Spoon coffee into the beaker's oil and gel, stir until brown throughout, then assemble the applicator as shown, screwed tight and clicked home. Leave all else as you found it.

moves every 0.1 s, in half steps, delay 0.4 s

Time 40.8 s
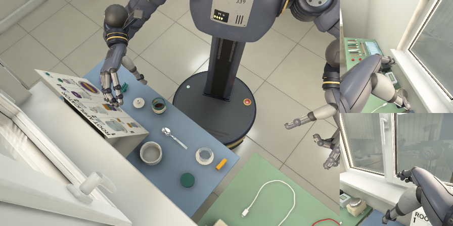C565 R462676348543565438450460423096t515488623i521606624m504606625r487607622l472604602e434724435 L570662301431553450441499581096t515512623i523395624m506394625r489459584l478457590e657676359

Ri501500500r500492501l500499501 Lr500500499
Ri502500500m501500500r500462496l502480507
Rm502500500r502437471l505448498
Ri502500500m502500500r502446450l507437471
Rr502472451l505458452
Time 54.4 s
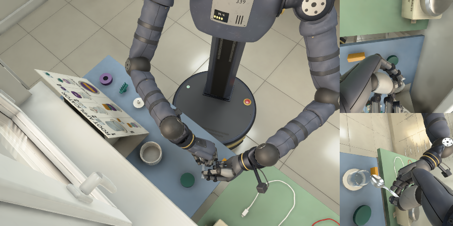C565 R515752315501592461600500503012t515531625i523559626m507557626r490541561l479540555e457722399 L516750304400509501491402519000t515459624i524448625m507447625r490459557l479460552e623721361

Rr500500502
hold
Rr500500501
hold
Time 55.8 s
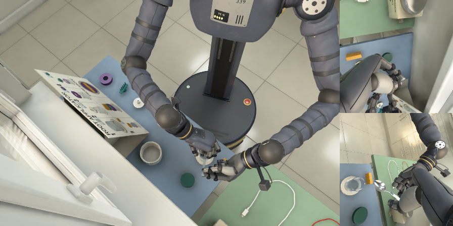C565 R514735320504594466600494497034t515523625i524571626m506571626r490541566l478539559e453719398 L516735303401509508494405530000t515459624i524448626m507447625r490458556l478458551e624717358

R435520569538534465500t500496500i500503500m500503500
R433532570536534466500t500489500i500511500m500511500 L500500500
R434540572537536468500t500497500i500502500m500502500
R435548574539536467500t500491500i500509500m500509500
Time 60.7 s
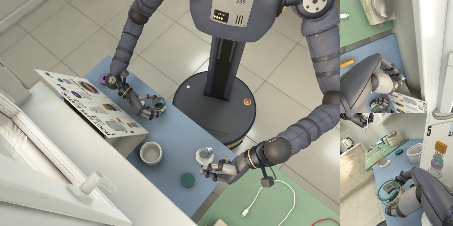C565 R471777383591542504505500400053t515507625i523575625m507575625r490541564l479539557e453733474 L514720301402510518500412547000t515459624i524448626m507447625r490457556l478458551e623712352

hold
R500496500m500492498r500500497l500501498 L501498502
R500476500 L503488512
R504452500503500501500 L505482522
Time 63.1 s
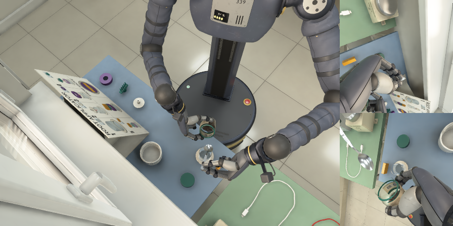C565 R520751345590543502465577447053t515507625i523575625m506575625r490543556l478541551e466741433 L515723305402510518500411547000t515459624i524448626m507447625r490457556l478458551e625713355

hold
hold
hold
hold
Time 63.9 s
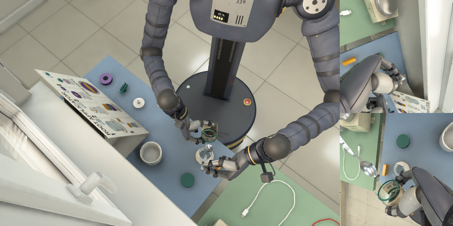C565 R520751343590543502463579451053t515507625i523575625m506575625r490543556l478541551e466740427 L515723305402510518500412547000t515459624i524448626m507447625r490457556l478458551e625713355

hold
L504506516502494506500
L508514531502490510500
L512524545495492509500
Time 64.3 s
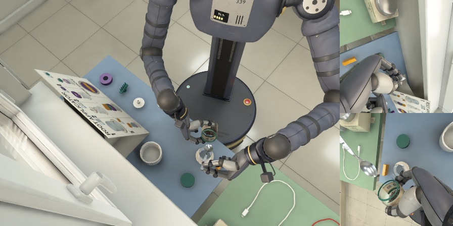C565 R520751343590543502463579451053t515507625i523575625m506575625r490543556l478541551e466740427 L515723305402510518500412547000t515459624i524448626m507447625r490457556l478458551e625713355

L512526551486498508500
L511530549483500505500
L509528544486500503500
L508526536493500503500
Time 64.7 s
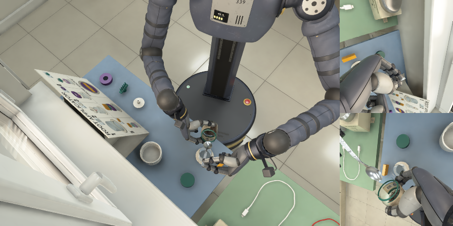C565 R520751343590543502463579451053t515507625i523575625m506575625r490543556l478541551e466740427 L516725309401506514501411546000t515459624i524448626m507447625r490457556l478458551e628715358

L507524527496500501500
L505524524
L505522522502500499500e511500511
L503522518504500499500
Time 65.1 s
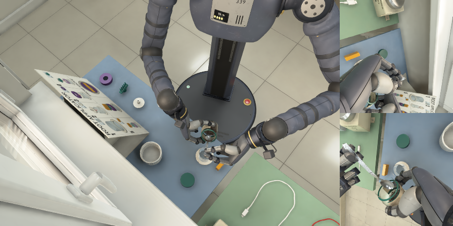C565 R520751343590543502463579451053t515507625i523575625m506575625r490543556l478541551e466740427 L519731319401504513504417555000t515459624i524448626m507447625r490457556l478458551e635719367

L503520514507500497500
L500520504518500497500
L498518494527500493500
L497516488534500493500
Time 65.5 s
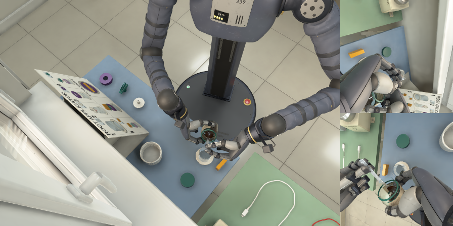C565 R520751343590543502463579451053t515507625i523575625m506575625r490543556l478541551e466740427 L520736323401504513504417556000t515459624i524448626m507447625r490457556l478458551e637721372

L497516486536500492500
L497516488536502492500
L499514492534502493500
L499510492531500492500
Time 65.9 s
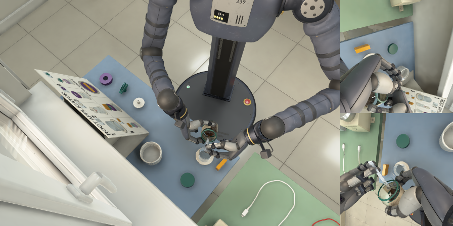C565 R520751343590543502463579451053t515507625i523575625m506575625r490543556l478541551e466740427 L520740324401505513502411545000t515459624i524448626m507447625r490457556l478458551e636721371

L496506489527500493500
L494496479519500494500
L492488471512500497500
L492482464510500498500
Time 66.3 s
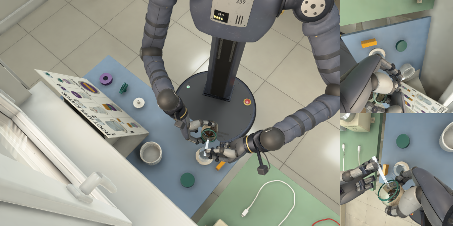C565 R520751343590543502463579451053t515507625i523575625m506575625r490543556l478541551e466740427 L519744322401507516496402517000t515459624i524448626m507447625r490457556l478458551e632720366

L493484462509500496500
L492484458511500496500
L489484457512500497500
L490484459513500499500
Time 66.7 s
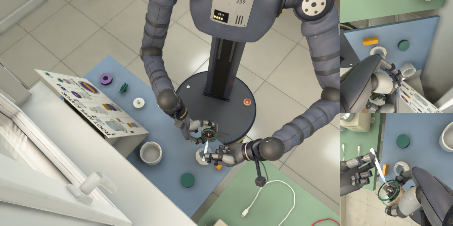C565 R520751343590543502463579451053t515507625i523575625m506575625r490543556l478541551e466740427 L518743317402508516493400504000t515459624i524448626m507447625r490457556l478458551e627719361

L492488464512500497500
L496492480507500497500
L498496494
hold
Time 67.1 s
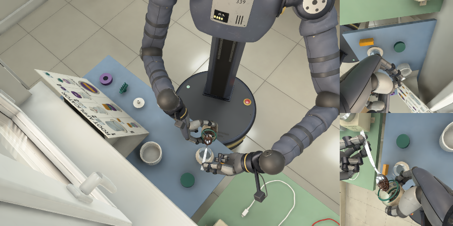C565 R520751343590543502463579451053t515507625i523575625m506575625r490543556l478541551e466740427 L516739308402509517490401495000t515459624i524448626m507447625r490457556l478458551e620716354

hold
hold
hold
R491502521489496500500 L502520499503498501500
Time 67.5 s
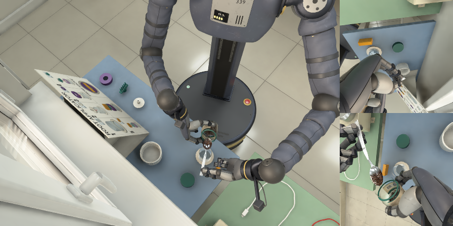C565 R520751343590543502463579451053t515507625i523575625m506575625r490543556l478541551e466740427 L515738304402509518489401491000t515459624i524448626m507447625r490457556l478458551e615714351

R482506546480490499500 L501540497
R472510570473486498500 L500550500
R464510581469486497500i499491499m500491497 L500552500500498500500
R458512588469486497500 L500554500
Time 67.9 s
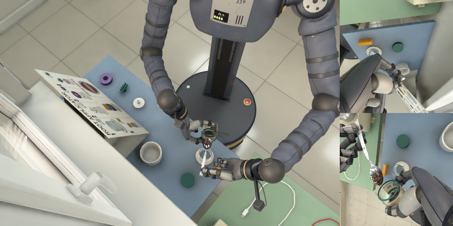C565 R520751343590543502463579450053t515507625i523575625m506575625r490543556l478541551e466740427 L515738304402509518489401491000t515459624i524448626m507447625r490457556l478458551e615714351

R455514585471484497500 L499554498503498501500
R448518579469484497500 L501554497
R439520574467484498500 L501554497
R432522566467482498500 L500550500502498499500
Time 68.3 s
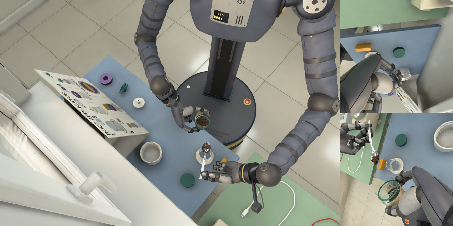C565 R515753356590543502469569434053t515507625i523575625m506575625r490543556l478541551e460741446 L515748303402508517490401490000t515459624i524448626m507447625r490457556l478458551e614717353

R426522556464482497500 L500544500
R418526542462482498500e476458553 L499526498500498500500
R412528527462480498500e497480529 Le502498499
R411530514462480496500 L500500500
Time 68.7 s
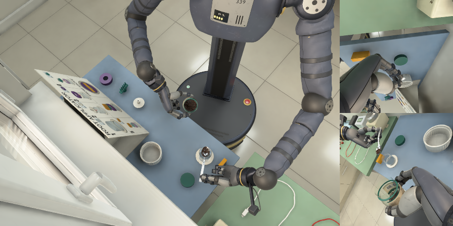C565 R502757375590543503480549415053t515507625i523575625m506574625r490543556l478541551e450732472 L515761303402507516491401488000t515459624i524448626m507447625r490457556l478458551e610720355

R415532502460480497500
R434534496465482499500
R455530495473486498500
R480518497485492500500
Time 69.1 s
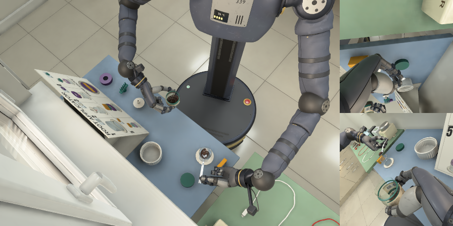C565 R484763383590543504493524403053t515507625i523575625m506574625r490543556l478541551e444723484 L515765303401507515491401488000t515459624i524448626m507447625r490457556l478458551e608722356

hold
hold
R500500500
hold
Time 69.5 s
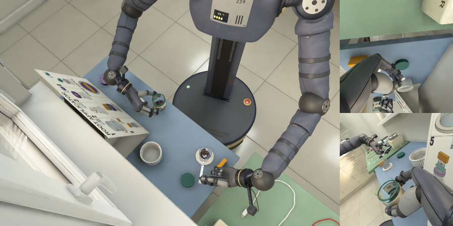C565 R472769383591542504504503400053t515507625i523574625m506574625r490543556l478541551e446728478 L515766303401507515491401488000t515459624i524448626m507447625r490457556l478458551e608721356

hold
R500518500 L501502502493500499500
R501536502 L501502504483502496500
R503536501 L501494508474504500500
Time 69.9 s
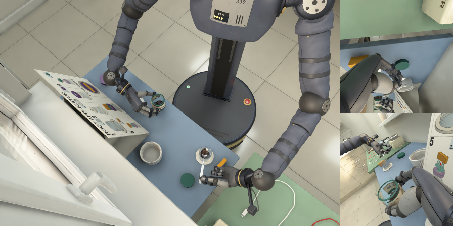C565 R471770383590542505505500400053t515507625i523574625m506574625r490543556l478541551e447728477 L515766303401507515491401488000t515459624i524448626m507447625r490457556l478458551e608721356

R502524499t501514499i500493499m500494498 L499482509469504504500
R500512500t500505500i500498500m500498500 L500476511465504505500
Rt500499500i500501500m500501500 L499474509464504506500
Rt500498500i500502500m500502500 L499476513466504507500
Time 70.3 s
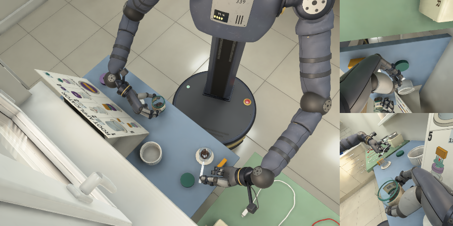C565 R471775383590542505505500400053t515507625i523574625m506574625r490543556l478541551e448730476 L515766303402510515489401496000t515459624i524448626m507447625r490457556l478458551e610722357

Rt500497500i500503500m500503500 L500476515466502507500
Rt500496500i500504500m500504500 L500478517465502505500
Rt500489500i500517500m500516500r500498504l500500503 L502480521465504505500
Rt500493500i500516500m500516500r500499504l500499503 L501480523465504505500e530502520
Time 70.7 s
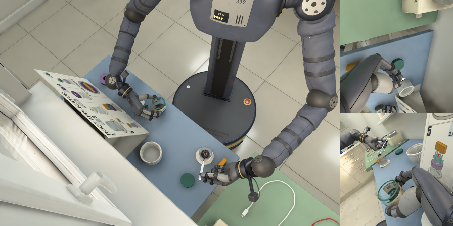C565 R471777383591542505505500400055t515505624i524575626m507575625r490543556l478541551e449731474 L515762305402510516493402519000t515459624i524448626m507447625r490457556l478458551e616723360

Rt500498499r500498507l501498506 L501478523465502505500m499508496
Rt500504500m500505500l500499504 L501480523465502505500
R500496500t500502500i500502500m500502501r500498504l501499505 L501482523465504505500
R489476500t500501500m500502500r500499503 L502486525465504505500
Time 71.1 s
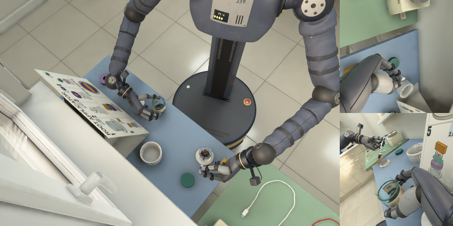C565 R471777383590542505505500400074t515497625i524587626m507586625r490542558l478541552e449731474 L515756309402510516498411546000t515459624i524448626m507447625r490457556l478458551e623724365

R478454498t500499500i500502500r500500502 L503492529465502505500
R471440499l500500501 L504496531465502503500
R471436499498500501500t500501500m500499500r500501501 L502494532465502503500
R480442497493498505500i500499500 L502494532465502505500
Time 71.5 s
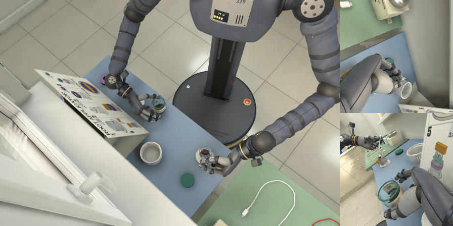C565 R471776383590542505505500400081t515498624i524595626m507595625r490540564l479539558e449731474 L515752314402510516503426567000t515459624i524448626m506447625r490457556l478458551e628725370

R487450494486496512500t500503500i500497500m500497500 L502496532465502505500
R496460489480496519500t500504500i500499500 L504502531465500503500
R502470484477494524500t500509501i500497500m500495500r500500498l500500498 L505508533465500503500
R504474483476494525500t500501500i500501500m500499500r500499500l501500500 L503510529469500504500
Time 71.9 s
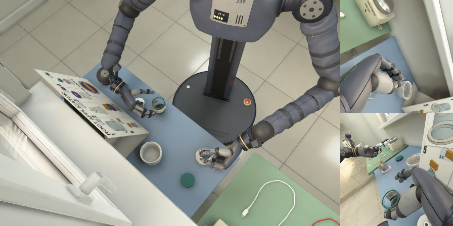C565 R465764383590544504505499400082t515498624i524596626m507595625r490540566l479539560e444726477 L516751321402511514506447584000t515459624i524448626m506447625r490457556l478458551e631728378

R503476481476494525500t500505500i500497500m500497500r500500499l500500499 L501510523474502504500
R505478481476494525500t500499499m500499500r500500501l500500501 L499514513482502503500
R504478479474494526500t500502500i500499500m500498500 L497516503488502503500
R504478479474494526500t500508500i500496500m500494500r500500499l500500499 L497512493
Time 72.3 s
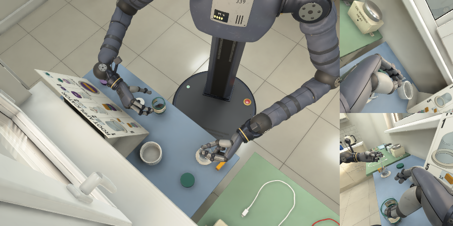C565 R464756380582557500510486402073t515505625i524593626m507591625r490540565l479539559e442724478 L517752328402512512508471595000t515459624i524448626m506447625r490457556l478458551e632732388

R505478481476494525500t500501500m500497500r500500501l501500500 L500506485
R505480481476496525500 L507502495
R505482481476496525500t500501500i500499500m500498500r500500501l500500501 L510502509
R507482480476494525500t500508500i500498500m500496500r500500498l500500499 L506502519
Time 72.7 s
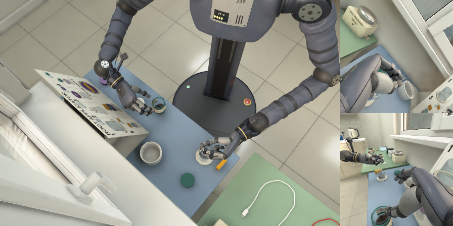C565 R464752375570571491519470406070t515506624i524592626m507589625r490540566l478539559e442724478 L516754330401512512510483598000t515459624i524448626m506447625r490457556l478458551e632733391

R507482480476494525500t500501500i500501500m500499500r499500500l500500501 L499500520
R505484481475494523500t500504500i500497500m500497500r500500499l500500499 L491502506
R505486481476494525500t500496500m500501500r500500501l500500501 L488502487
R505488481474494526500 L493502477
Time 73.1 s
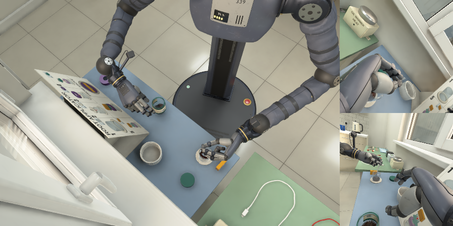C565 R464748371556581480529458414063t515509624i524588626m507585625r490540566l479539559e442725477 L518755330401512512510483598000t515459624i524448626m506447625r490457556l478458551e633733390

R506490483474494526500t500497500 L502502478
R505492485476494525500 L510500494
R505494485476494525500 L512500514
R504500488477494522500 L509500527
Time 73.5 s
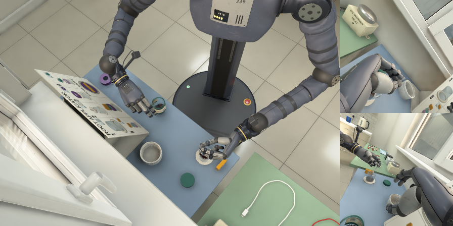C565 R465745366541585467542450424058t515511625i523585626m506583625r490540565l479539559e443726476 L516755330401511512510483598000t515459624i524448626m506447625r490457556l478458551e632734391

R503506492480496521500 L500500526
R503506497488498513500 L490500506
L485500484
L491500471
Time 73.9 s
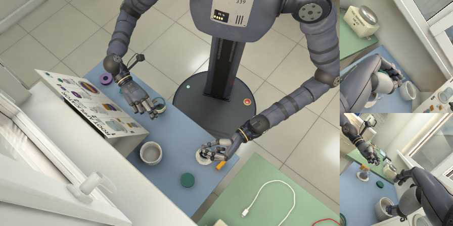C565 R465744362528584454554447435060t515509625i523585626m507584625r490540566l479539560e445728475 L518756329401511512510483598000t515459624i524448626m506447625r490457556l478458551e633733390

L501500471
L511498491
L515498516
L509500527
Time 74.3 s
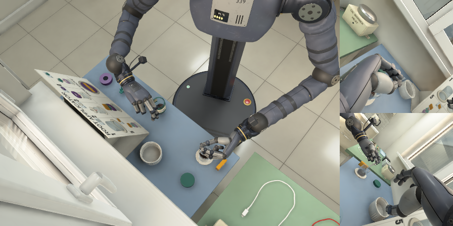C565 R466744361521582447560446441060t515509625i523585626m507584625r490540566l479539560e447729476 L516756330401511512510483598000t515459624i524448626m506447625r490457556l478458551e632734391

L499500524
L494500513
hold
L500500500
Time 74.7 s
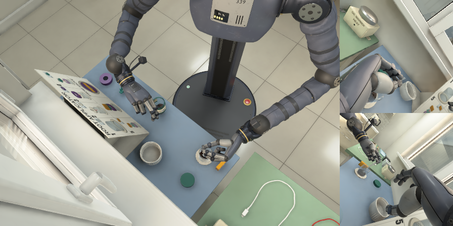C565 R466744361521582447560446441060t515509625i523585626m507584625r490540566l479539560e447729476 L518756329401511512510483598000t515459624i524447626m506447625r490457556l478458551e633732389

R500500500
hold
L497500497
L487502490
